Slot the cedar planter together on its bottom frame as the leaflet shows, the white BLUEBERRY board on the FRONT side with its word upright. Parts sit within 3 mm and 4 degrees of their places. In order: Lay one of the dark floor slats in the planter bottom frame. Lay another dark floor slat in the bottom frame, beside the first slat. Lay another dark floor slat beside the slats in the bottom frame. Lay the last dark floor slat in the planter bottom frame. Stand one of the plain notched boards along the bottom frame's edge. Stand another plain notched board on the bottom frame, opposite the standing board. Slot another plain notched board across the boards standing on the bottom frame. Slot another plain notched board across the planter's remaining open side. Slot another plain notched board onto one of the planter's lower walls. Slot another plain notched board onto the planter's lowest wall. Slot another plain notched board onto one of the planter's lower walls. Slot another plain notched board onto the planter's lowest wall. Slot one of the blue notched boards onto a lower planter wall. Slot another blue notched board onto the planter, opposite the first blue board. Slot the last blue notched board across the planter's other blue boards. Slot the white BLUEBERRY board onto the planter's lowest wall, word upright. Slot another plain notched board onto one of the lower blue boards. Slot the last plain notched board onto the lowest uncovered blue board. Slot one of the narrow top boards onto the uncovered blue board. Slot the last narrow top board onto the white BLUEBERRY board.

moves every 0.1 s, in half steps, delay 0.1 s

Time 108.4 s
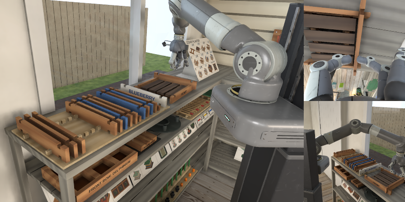C524 R542582575500600500547500588012t500481658i530622660m500516660r470619662e533494480

R487462439498450498500
R485472440498444498500
R485480440500440498500i500501499r500503497
R485484440500440500500
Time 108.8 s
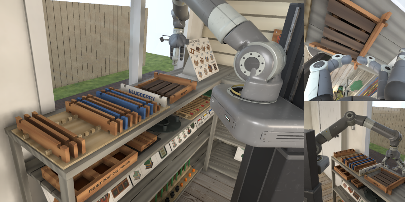C524 R539574561500600501510499600012t500481658i530624657m500516660r470624658e532479468

R483488440500440500500
R481492439500440498500r500503497e509456453
R481492439498442498500e511458455
R479494441498442500500e518460461
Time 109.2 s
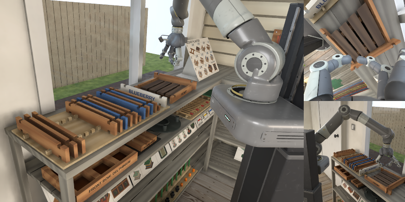C524 R535572548500600502463498593012t500481658i530625657m500516660r470622660e535466456

R479498441500442500500
R477500441500442500500
R475500440500442500500
R475502442500442500500
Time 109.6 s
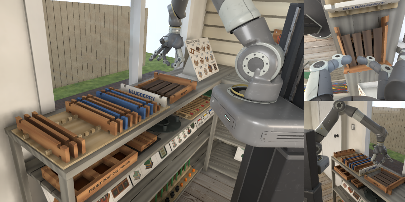C524 R530571535498600502426497567012t500481658i530625657m500516660r470622659e539457447

R474504444500440500500
R472504446498442502500
R470506445498442502500
R470508445500442500500
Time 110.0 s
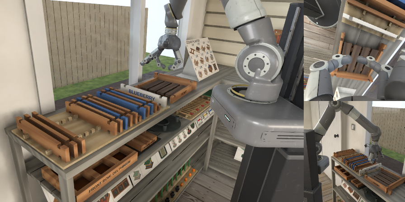C524 R524572522497600501404497526012t500481658i530625657m500516660r470622659e545451440

R467508447500442500500
R466510446500442502500
R465512450498442502500
R462510452498440502500
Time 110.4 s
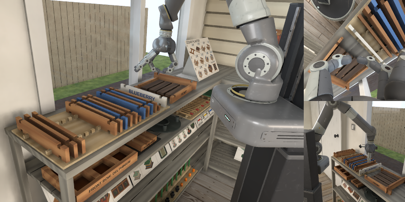C524 R516574510496600500402496481012t500481658i530625657m500516660r470622659e549448436

R460512452500442502500
R460514454500442502500
R460516456500444500500
R457518457498450500500
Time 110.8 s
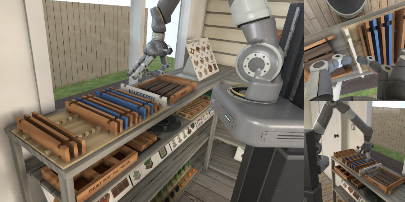C524 R508577499496600497421495439012t500481658i530625657m500516660r470622659e550447435

R451522456498458502500
R447526457500468502500e473512495
R452528464500482500500
R462528474
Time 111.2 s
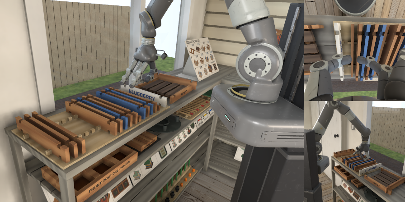C524 R497582490497600496443495418012t500481658i530625657m500516660r470622659e546448434

R482528488
R494524497500500502500
R500514500
R500504500
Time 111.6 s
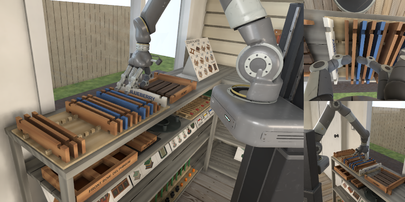C524 R493588488497600495443495418012t500481658i530625657m500516660r470622659e541451435

hold
hold
hold
R488508510
R474518519
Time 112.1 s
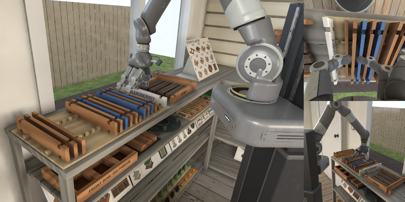C524 R493589488497600496443495418012t500481658i530625657m500516660r470622659e541451435

R463526525
R460530527
R470530521
R479530512
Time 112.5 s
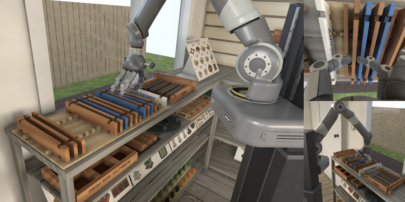C524 R485595493497600495443495418012t500481658i530625657m500516660r470622659e534457440

R491524506
R498518502
R500510500
hold
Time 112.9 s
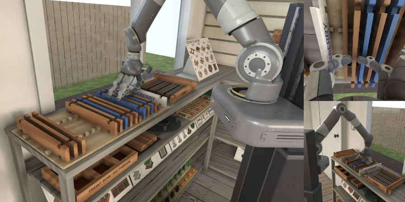C524 R483599495497600495443495418012t500481658i530625657m500516660r470622659e530462443

hold
hold
Rt500506499m500495500r500503497
hold
Rt500505500m500495500
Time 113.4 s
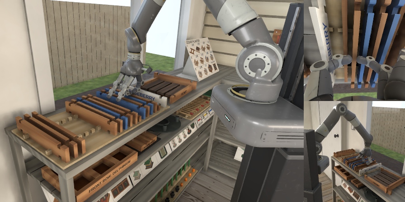C524 R483600495497600496443494418008t500483658i530625657m500514660r470622660e530462443

Rt500501500m500498500r500503497
Rt500500499i500498501m500496498r500502498
Rt500503497i500494505m500492495r500499501
Rt500505497i500493506m500490494r500495504
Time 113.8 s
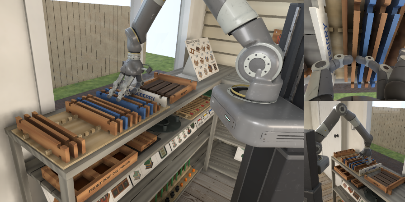C524 R483600495497600496443495418005t500484658i530623658m500513661r470621661e530462443

Rt500505497i500492506r500493506
Rt500506497i500492506m500490495r500492506
Ri500492506r500493505
Ri500492505r500495504
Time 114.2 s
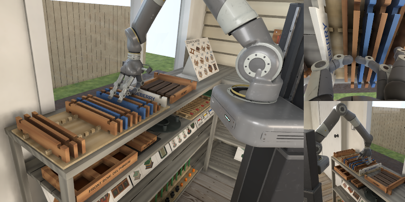C524 R483600495497600496443495418005t500484658i530614665m500513660r470612668e530462443

Ri500492505m500490494
Ri500492505
R500488500i500492505
R500466500i500492505r500499500
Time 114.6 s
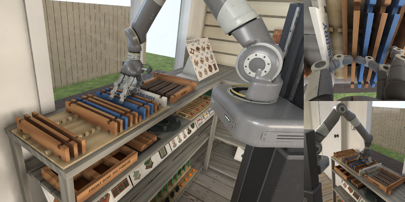C524 R483599494497600495443495418005t500484658i530605671m500513660r470609670e530462443

R500438500i500493504r500499501
R502412500r500497501
R502404500500504500500i500498501r500496502
R500408502500506500500
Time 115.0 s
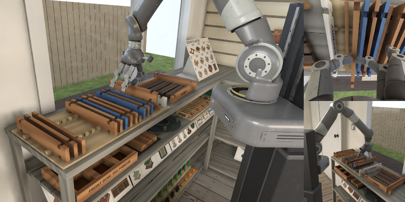C524 R483584495496600496443494418005t500484658i530597676m500513660r470606671e536456439

R501422504498516498500r500495503
R503436505498532498500i500499500r500494503
R503448505500544498500
R503454505500552498500
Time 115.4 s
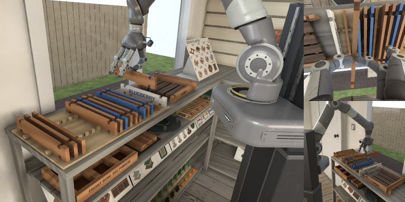C524 R484568495496600496429495430005t500484658i530596676m500513660r470600674e542450434

R505456505500558498500i500498500r500497501e505492476
R508458510500558498500e502492478
R510458512500558500500r500497501
R513460515500558500500
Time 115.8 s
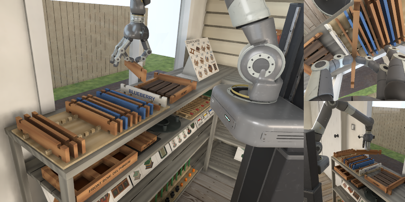C524 R485558497496600499406496467005t500484658i530594676m500513660r470596676e544448429

R517466519498558498500
R520474524498558498500
R523488529500558498500
R528498532500558498500
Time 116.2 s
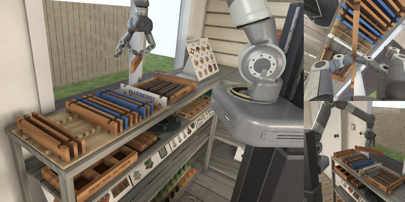C524 R489551502496600500401496512005t500484658i530594676m500513660r470595676e545447427

R528508532498558498500
R525516531498556498500
R523522529500556500500
R523526527500558500500
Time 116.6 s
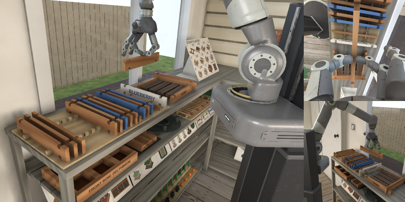C524 R495554509498600501416498555005t500484658i530594676m500513660r470595676e542448428

R524526525500558498500
R522528525500558498500e469520504
R520530524500558500500
R518530524500558500500
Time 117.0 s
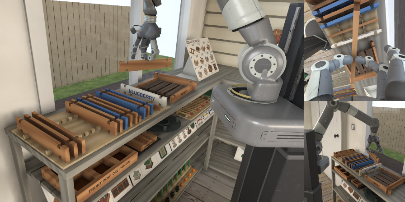C524 R500560515499600501449499586005t500484658i530594676m500513660r470595676e537452430

R520530524500558500500
R520532522500558500500
R519534520500558500500
R519534520500556500500
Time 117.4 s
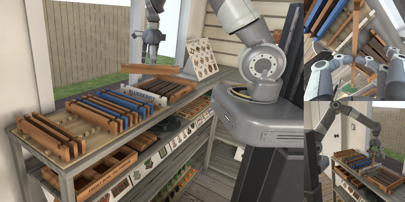C524 R504567520500600500493500600005t500484658i530594676m500513660r470595676e530457432

R519532520500554500500
R517532519498554500500
R515534519500548500500
R517536519500538502500e473532513
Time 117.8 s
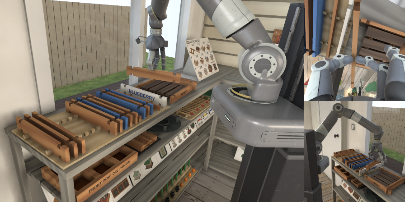C524 R508575524500600499535501594005t500484658i530594676m500513660r470595676e523464436

R519540518500526502500e478530518
R517548519500516500500e485528526
R513546517502508500500e488524522
R507538507e491518513
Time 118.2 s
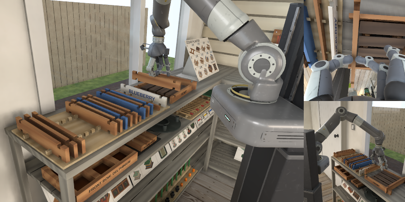C524 R512585529500600499552501586005t500484658i530594676m500513660r470595676e519471440

R502522498e495510507
R500508498e498502502
hold
hold
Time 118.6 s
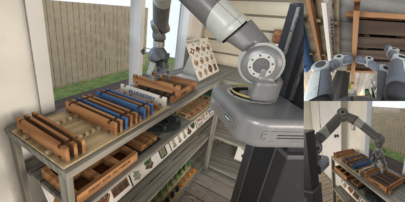C524 R512589529499600500552501586005t500484658i530594676m500513660r470595676e517474442

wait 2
R500500500
R500506500498500498500
R500510500
R500510502
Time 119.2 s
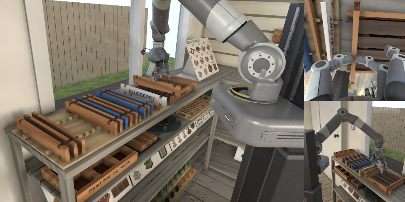C524 R512590529500600499552501586005t500484658i530594676m500513660r470595676e517474442

R500510500
R500510498
R500512500t500507496m500491496
R500510500
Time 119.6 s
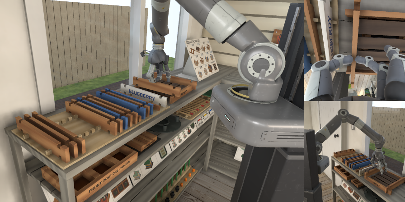C524 R512593529500600499552501586005t500484658i530594676m500513660r470595676e516475443

R500510500
R500510500
R500510500
R500510500
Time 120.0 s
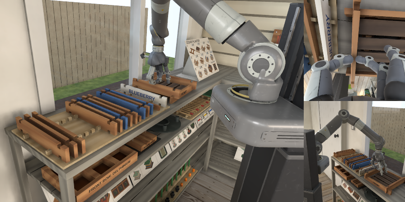C524 R512595529500600499552501586005t500485658i530594676m500513661r470595676e515477444

R500500500
R498498498t500505498m500489494
hold
hold
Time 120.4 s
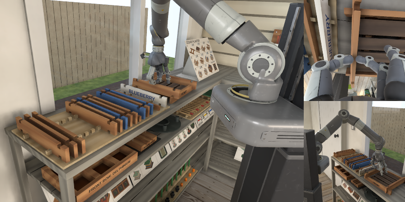C524 R512595529500600499552501586005t500485657i530594676m500514661r470595676e516477444

hold
hold
R498492500
R498486500
R500484500
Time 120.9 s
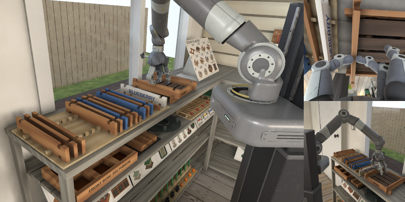C524 R512594529500600499552501586005t500485658i530594676m500513661r470595676e516476444

R500488500
R500492500
hold
hold
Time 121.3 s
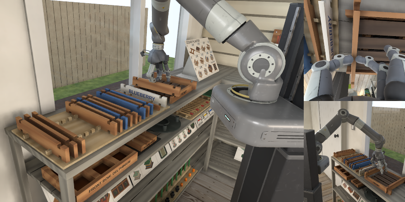C524 R512592529500600499552501586005t500485658i530594676m500513661r470595676e516475443

hold
hold
R500502498m500489493
R502504498502502502500
R502504498503502505500
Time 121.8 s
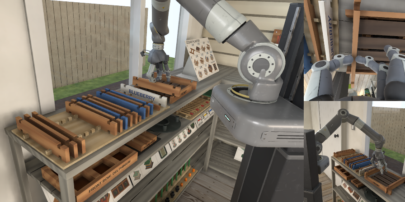C524 R512592529500600499552501586005t500485658i530594676m500513661r470595676e516475443

R502502498505500505500
R502502498
R502504500502500502500
R500504500
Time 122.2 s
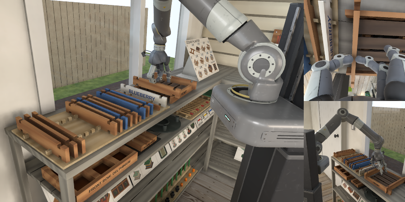C524 R512593529497600502552500585005t500484659i530594676m500513661r470595676e517474442

R499502496
R499502496
R502502502
hold
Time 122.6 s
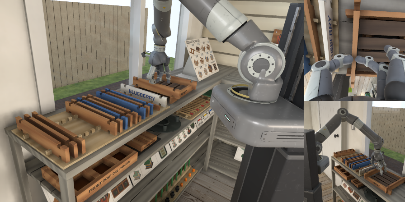C524 R512594528497600502552500585005t500484659i530594676m500513661r470595676e517474442

R498502498
R499502496
R502502502
R503502505
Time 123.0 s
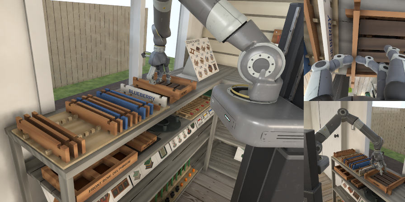C524 R512594528497600502552500585005t500484659i530594676m500513661r470595676e517474443

R498502498
R499502496
R500502500498500498500
R502502502
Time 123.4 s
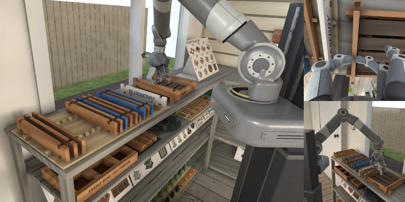C524 R512595528497600502552500585005t500484659i530594676m500513661r470595676e517474443

R500502500
R498502500498500498500
R500502502
R502504502
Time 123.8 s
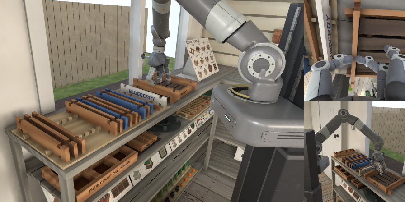C524 R512596529499600500552500585005t500484659i530594676m500513661r470595676e516476443

R500502498498500498500
R498502498
R498506500498500498500
R500508502
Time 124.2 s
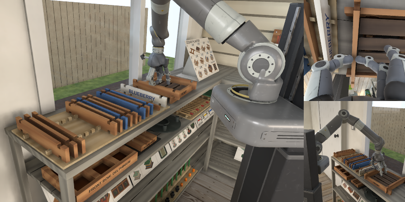C524 R512596529500600499552501585005t500484659i530594676m500513661r470595676e515477444

R500508502
R500504500500500498500
R500502500
R500500500500500500500
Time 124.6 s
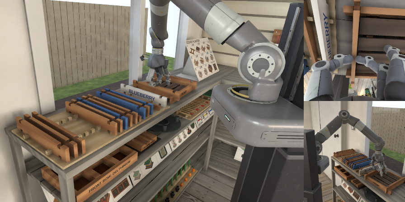C524 R512598529501600499552500585005t500484659i530594676m500513661r470595676e515478445

hold
hold
hold
hold
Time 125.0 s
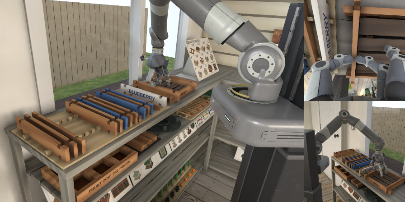C524 R512598529501600499552500585005t500484659i530594676m500513661r470595676e515478445

hold
Rt500503498m500495497
Rt500500501m500499500
Rt500498500m500502500
Rt500497500m500503500
Rt500496500m500504500
Ri500502499m500503500r500502499
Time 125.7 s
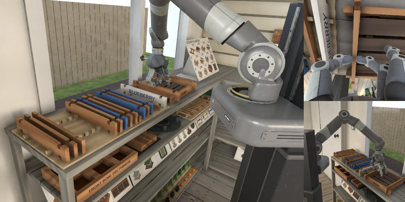C524 R512598529501600499552500585009t500482659i530594676m500515661r470595676e515478445

Rt500499500i500516492r500515492
Rt500500499i500520489r500520489
R500486500r500520488
R500464500i500516489r500516489
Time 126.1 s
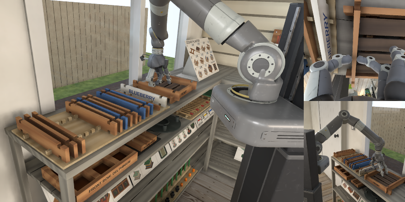C524 R512597529501600499552500585013t500481658i530609668m500517661r470610668e515478445

R500438498i500511492r500511491
R499412496500498500500i500509493
R495404493500488500500m500500499
R494412491498474500500i500503497r500502498
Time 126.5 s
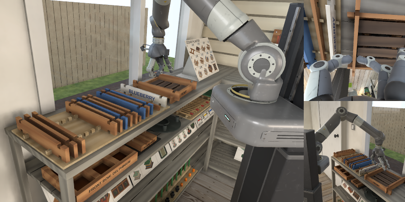C524 R512582528501600500550500586013t500481658i530622659m500517661r470623658e518471441

R492424486498460500500
R489434482500448498500
R486442475500442498500
R483450470500440500500
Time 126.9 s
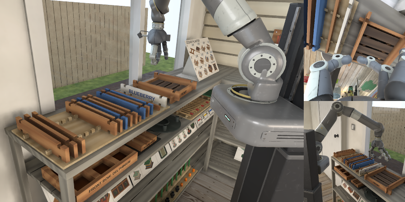C524 R510565525501600501519499598012t500481658i530624657m500517660r470624657e527461435

R480458466500440500500
R478466457500440500500
R475474450500440500500
R473484450500442500500
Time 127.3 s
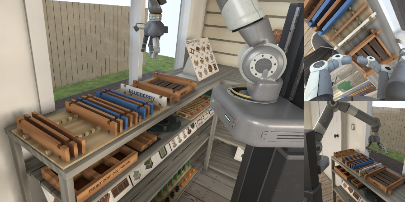C524 R505557516500600502472498596012t500481658i530625657m500517660r470624657e536452430

R471494450500442500500
R471500448500440500500e518486479
R472506446500440500500
R471510448500442500500
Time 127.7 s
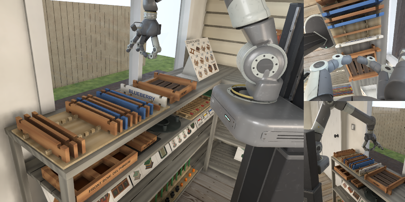C524 R499555505499600502432498573012t500481658i530625657m500517660r470624657e543447424

R473514450500442500500
R473518452500442500500
R473520450500440502500
R475524450498440502500
